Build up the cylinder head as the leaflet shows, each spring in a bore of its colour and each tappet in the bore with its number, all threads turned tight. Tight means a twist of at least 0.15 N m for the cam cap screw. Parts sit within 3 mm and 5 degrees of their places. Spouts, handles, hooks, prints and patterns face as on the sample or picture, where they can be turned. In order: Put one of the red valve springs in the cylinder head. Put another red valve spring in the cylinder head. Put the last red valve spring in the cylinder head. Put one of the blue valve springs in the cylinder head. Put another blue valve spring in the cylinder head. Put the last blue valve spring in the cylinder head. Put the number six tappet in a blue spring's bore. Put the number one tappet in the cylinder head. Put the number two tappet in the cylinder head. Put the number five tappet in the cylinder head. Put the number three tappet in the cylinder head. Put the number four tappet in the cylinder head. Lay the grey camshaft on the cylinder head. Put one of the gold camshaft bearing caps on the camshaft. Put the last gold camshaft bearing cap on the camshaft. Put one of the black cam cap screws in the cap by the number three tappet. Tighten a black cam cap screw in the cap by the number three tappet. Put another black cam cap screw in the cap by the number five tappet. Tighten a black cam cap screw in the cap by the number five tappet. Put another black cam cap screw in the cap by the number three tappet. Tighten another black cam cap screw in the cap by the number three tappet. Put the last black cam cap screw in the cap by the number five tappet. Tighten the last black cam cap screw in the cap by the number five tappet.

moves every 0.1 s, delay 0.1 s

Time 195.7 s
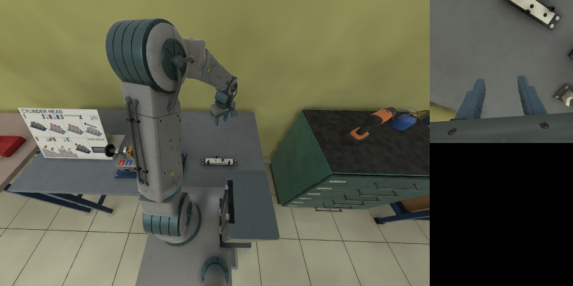C554 R507637383495599509416500446042e474528313 E411554

R498527540503499502500
R497530544503500502500
R497530545503500502500
R497530545503499501500
R497530544503499501500
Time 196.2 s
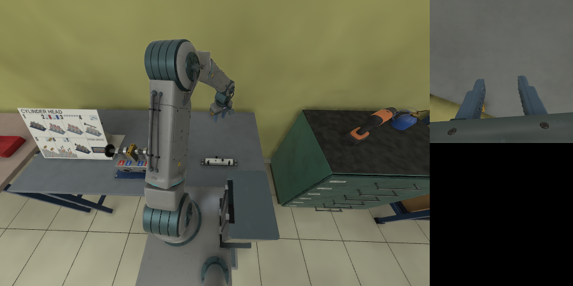C554 R505652404491599513417500445042e478540331 E411554

R497530545504499502500
R497529545504500502500
R498529545503500502500
R497530545503499502500
R497530545503499501500
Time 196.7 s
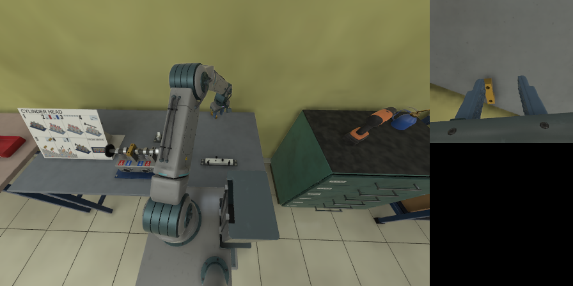C554 R503668428487598517417499444042e482560348 E411554

R498528543504500501500
R498523535503500501500
R499516525502500501500
R499507513
R500502504
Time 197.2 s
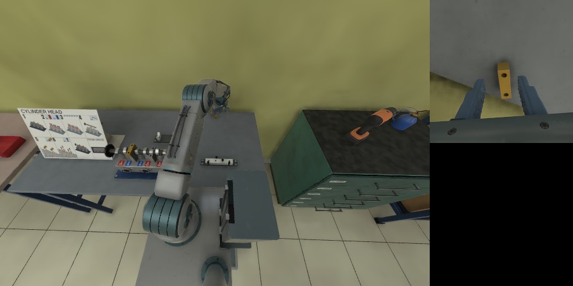C554 R502680446485597521418500443042e484583359 E411554

R500499500501500500500
hold
hold
R498508499
R497517497
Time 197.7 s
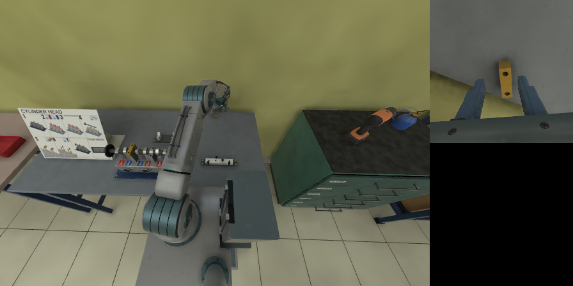C554 R501681447485596522418500443042e485584360 E411554

R497520497500499500500
R498517498
R499510499
hold
hold
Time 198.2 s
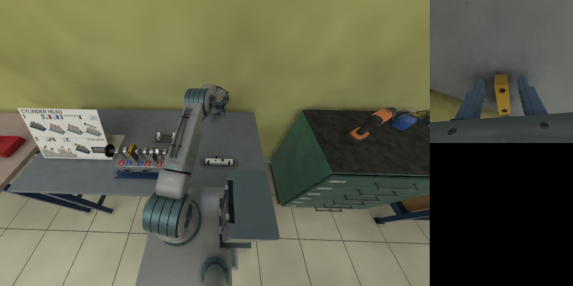C554 R501688446485596522418500442042e485587361 E411554

R500499500500500500460
R500500500500500500460
R500500500500500500460
R500500500500500500483
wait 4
R499488499500501500500
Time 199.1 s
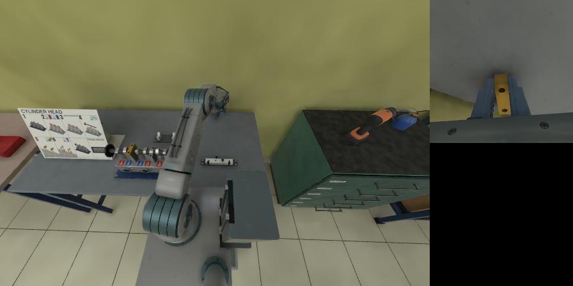C554 R501688446485596522418500442017e485587361 E411554

R497476496500502500500
R488467485500504500500
R479467472500506500500
R473469465500507500500
R471474462500506500500
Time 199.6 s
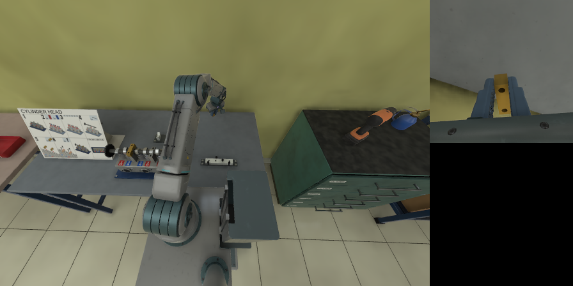C554 R494675438487596523414501448017e480572355 E411554

R470479461499506500500
R469481460499506500500
R468482459499506500500
R469482459500506500500
R469482459500506500500
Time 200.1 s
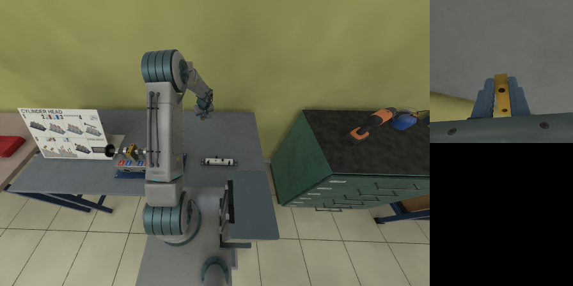C554 R478664416489596525409501458017e469549341 E411554

R468482459499506500500
R468482460499506500500
R468483460500506500500
R469483460500506500500
R469482460499506501500
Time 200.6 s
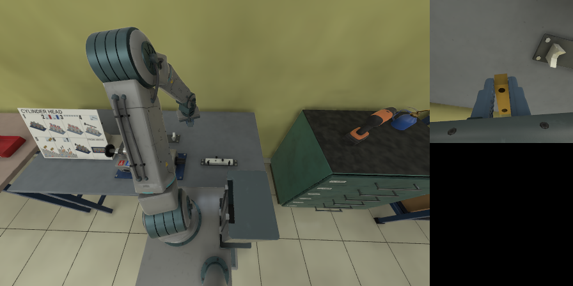C554 R461654394493596526405501469017e458534322 E411554

R468482460499506501500
R468483460500506500500
R468483459500506500500
R468483459499506500500
R469482460499506500500
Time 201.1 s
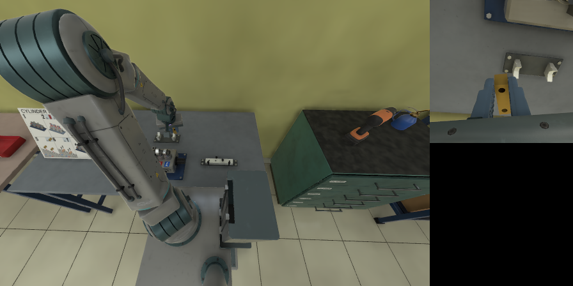C554 R444645372495596527402500480017e451524300 E411554

R468483460500507500500
R467485459500507500500
R467487459500507500500
R467493458499508500500
R469501460499508500500
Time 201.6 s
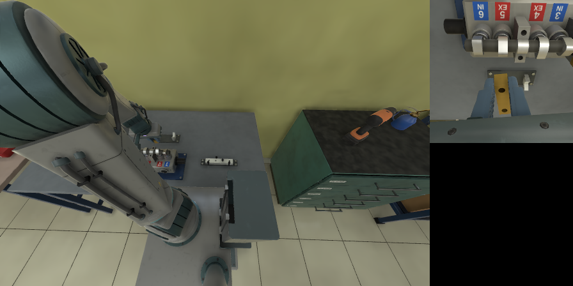C554 R427637350498596527400501492017e458519280 E411554

R478511472500507501500
R488517485500505501500
R496512494
R499504498500501500500
hold
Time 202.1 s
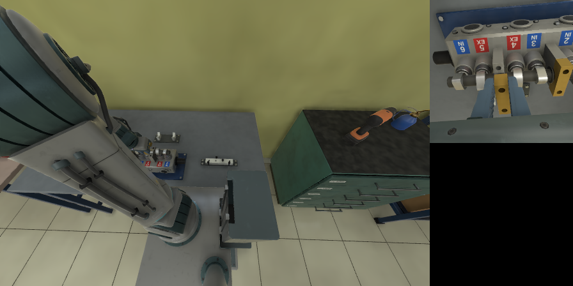C554 R419642339500596527400500501017e456519278 E411554

hold
R500500501
hold
R501502501
R503506503500501500500
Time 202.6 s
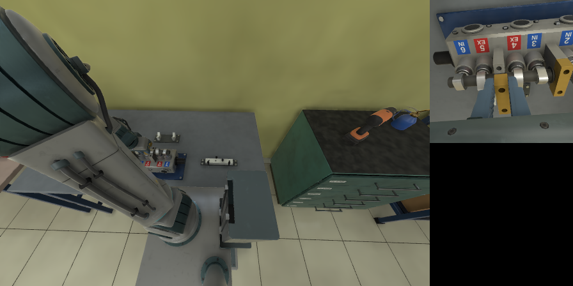C554 R419642339500596527400500502017e455519279 E411554

R504509504
R502510502
R500509500
R500508500
R500508500
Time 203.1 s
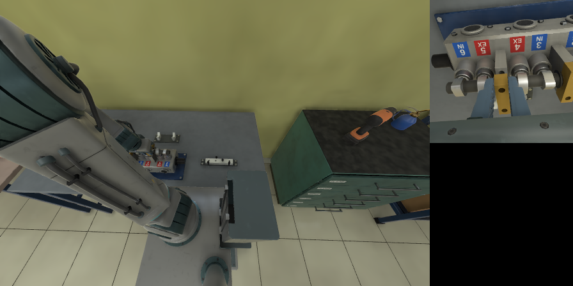C554 R420647340501596527400500502017e450520280 E411554

R500508500
R500507500
hold
hold
R500502501500500500525
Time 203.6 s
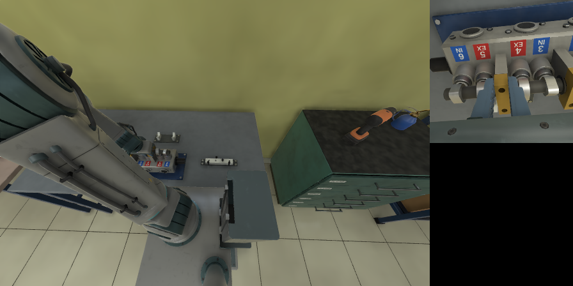C554 R420649340501596527400500503017e446521282 E411554

hold
hold
hold
hold
hold
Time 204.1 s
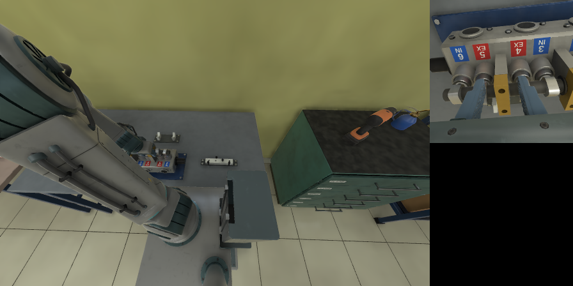C554 R420650340501596527400500503042e446521282 E411554

hold
R500488500500500500492
R502477502499501500500
R511471508497503500500
R521473517496505500500
R530487524495505500500
